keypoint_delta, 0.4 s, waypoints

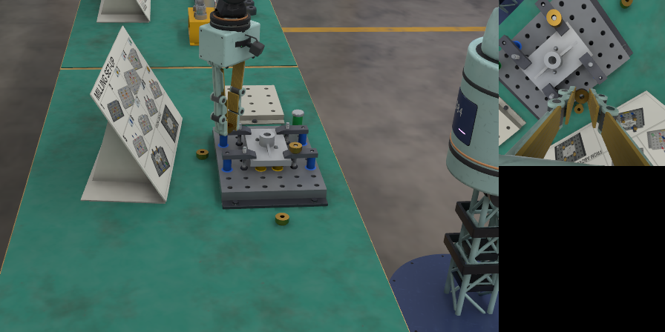R -25 784 1547, -1 100 -1, -66 -1 -75, 28. Camera 904, 2 50 86, 100 -3 0

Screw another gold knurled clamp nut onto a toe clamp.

R520499544475500486528501520
